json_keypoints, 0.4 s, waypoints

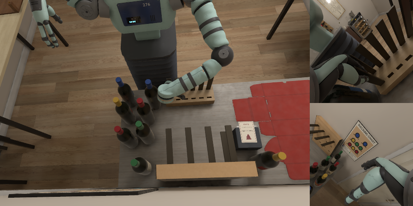R 329 -238 687, 0 0 -100, 100 0 0, 81, tips 13 -10 103, 18 89 104, 3 90 105. L 317 104 169, 0 0 -100, 100 -1 0, 5, tips 13 -29 105, 18 -46 106, 3 -47 105. Base. Camera 797 129 1140, -39 -10 -91, 2 99 -12
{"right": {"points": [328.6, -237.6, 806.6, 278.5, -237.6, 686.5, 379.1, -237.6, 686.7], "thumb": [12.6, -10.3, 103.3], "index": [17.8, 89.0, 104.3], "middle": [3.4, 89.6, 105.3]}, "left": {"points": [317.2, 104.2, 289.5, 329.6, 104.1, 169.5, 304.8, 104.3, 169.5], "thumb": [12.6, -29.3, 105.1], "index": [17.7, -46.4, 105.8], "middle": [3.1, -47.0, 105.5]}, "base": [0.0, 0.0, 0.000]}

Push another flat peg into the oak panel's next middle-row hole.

{"right": {"points": [328.5, -237.3, 806.6, 278.4, -237.4, 686.5, 379.0, -237.4, 686.7]}, "left": {"points": [319.3, 106.5, 320.0, 329.8, 106.2, 200.1, 309.8, 106.4, 200.0], "thumb": [13.1, -36.6, 102.9], "index": [17.6, -42.0, 104.4], "middle": [3.1, -45.9, 104.3]}, "base": [0.0, -0.2, 0.000]}
